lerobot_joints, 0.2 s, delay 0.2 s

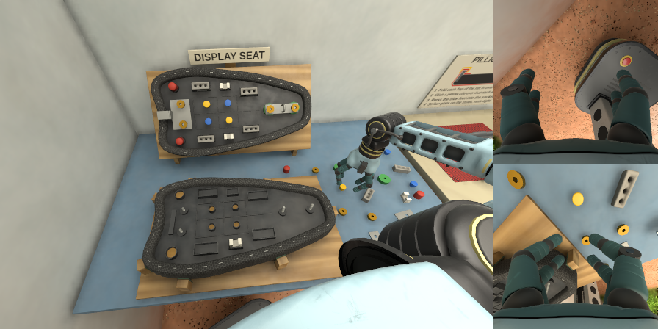R joints 100 108 -119 104 -93 74 -34, 293 -526 901, -3 8 -100, -86 -52 -1, 37, tips 18 -27 131, 19 26 131, -19 26 131, -19 -26 131. L joints -21 28 -41 51 -163 18 -30, 63 318 485, 0 0 -100, 48 -88 0, 112, tips 19 66 131, 19 -66 131, -19 -66 131, -19 66 131. Torso joints 756. Base. Head -29 50. Camera 118 -38 1452, 56 -31 -77, -48 -88 0
{"right_j1.pos": 100.3, "right_j2.pos": 107.6, "right_j3.pos": -119.4, "right_j4.pos": 103.7, "right_j5.pos": -93.4, "right_j6.pos": 74.0, "right_j7.pos": -34.4, "right_grip.pos": 33, "right_thumb_x.pos": 18.5, "right_thumb_y.pos": -26.6, "right_thumb_z.pos": 130.9, "right_index_x.pos": 18.6, "right_index_y.pos": 26.4, "right_index_z.pos": 131.0, "right_middle_x.pos": -18.6, "right_middle_y.pos": 26.3, "right_middle_z.pos": 131.2, "right_ring_x.pos": -18.6, "right_ring_y.pos": -26.3, "right_ring_z.pos": 131.0, "left_j1.pos": -21.0, "left_j2.pos": 27.8, "left_j3.pos": -41.2, "left_j4.pos": 51.4, "left_j5.pos": -162.6, "left_j6.pos": 18.2, "left_j7.pos": -30.0, "left_grip.pos": 100, "left_thumb_x.pos": 18.6, "left_thumb_y.pos": 66.1, "left_thumb_z.pos": 131.0, "left_index_x.pos": 18.6, "left_index_y.pos": -66.1, "left_index_z.pos": 131.1, "left_middle_x.pos": -18.6, "left_middle_y.pos": -66.1, "left_middle_z.pos": 131.1, "left_ring_x.pos": -18.6, "left_ring_y.pos": 66.1, "left_ring_z.pos": 131.0, "t1.pos": 756.0, "forward.pos": 0.0, "left.pos": 0.0, "turn_left.pos": 0.0, "pan.pos": -28.7, "tilt.pos": 50.0}

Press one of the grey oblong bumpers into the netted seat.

{"right_j1.pos": 100.0, "right_j2.pos": 110.0, "right_j3.pos": -123.8, "right_j4.pos": 86.7, "right_j5.pos": -92.1, "right_j6.pos": 65.5, "right_j7.pos": -43.5, "right_grip.pos": 33, "right_thumb_x.pos": 18.5, "right_thumb_y.pos": -26.5, "right_thumb_z.pos": 131.6, "right_index_x.pos": 18.6, "right_index_y.pos": 26.1, "right_index_z.pos": 131.6, "right_middle_x.pos": -18.6, "right_middle_y.pos": 26.6, "right_middle_z.pos": 131.3, "right_ring_x.pos": -18.6, "right_ring_y.pos": -26.6, "right_ring_z.pos": 131.1, "left_j1.pos": -21.6, "left_j2.pos": 28.2, "left_j3.pos": -40.8, "left_j4.pos": 52.6, "left_j5.pos": -163.0, "left_j6.pos": 18.7, "left_j7.pos": -29.7, "left_grip.pos": 100, "left_thumb_x.pos": 18.6, "left_thumb_y.pos": 66.1, "left_thumb_z.pos": 131.0, "left_index_x.pos": 18.6, "left_index_y.pos": -66.1, "left_index_z.pos": 131.1, "left_middle_x.pos": -18.6, "left_middle_y.pos": -66.1, "left_middle_z.pos": 131.1, "left_ring_x.pos": -18.6, "left_ring_y.pos": 66.1, "left_ring_z.pos": 131.0, "t1.pos": 753.7, "forward.pos": 0.0, "left.pos": -0.1, "turn_left.pos": 0.0, "pan.pos": -28.7, "tilt.pos": 50.0}
